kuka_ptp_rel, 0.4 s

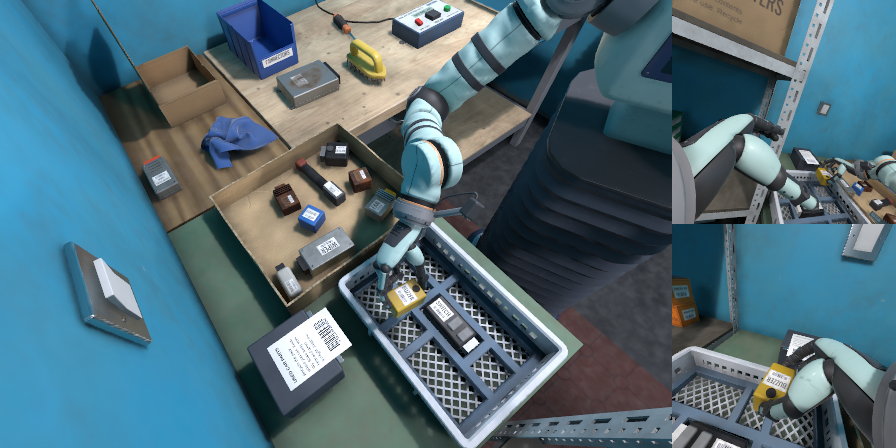R joints 20 36 -8 109 48 -78 88, 544 -271 1018, 35 47 -81, 86 -51 7, 35, tips 12 7 104, 13 70 105, 5 38 53. L joints 44 53 -29 108 109 -40 52, 489 73 1205, -17 -92 -37, -95 25 -18, 81, tips 13 10 103, 18 -89 104, 3 -89 105. Torso joints 344. Base. Camera 740 -234 1525, -42 -33 -84, -52 85 -7

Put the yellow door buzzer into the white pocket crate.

R: PTP_REL {A1 3.37, A2 -0.71, A3 -3.01, A4 -6.08, A5 2.05, A6 5.52, A7 -7.27}
R: GRIP(19.5)
L: PTP_REL {A1 -0.02, A2 0.09, A3 -0.01, A4 0.18, A5 -0.14, A6 0.08, A7 0.16}
